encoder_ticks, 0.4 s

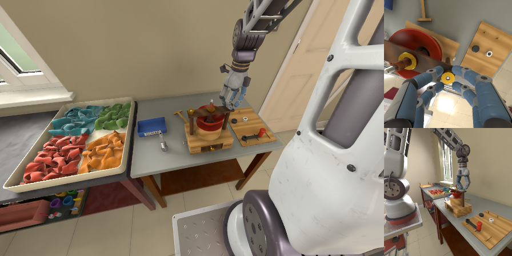R joints 12 12 118 0 50 55, 730 -90 235, 0 0 -100, 40 -92 0, 16, tips 18 -16 146, 18 16 147, -18 16 146, -18 -16 146. Torso joints 372. Camera 304 174 583, 67 -14 -73, -21 -98 0
2179,2189,3386,2045,2617,2678,16,18,-16,146,18,16,147,-18,16,146,-18,-16,146,372

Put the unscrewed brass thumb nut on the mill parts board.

2180,2191,3384,2048,2620,3276,15,18,-16,146,18,16,146,-18,16,146,-18,-16,147,372
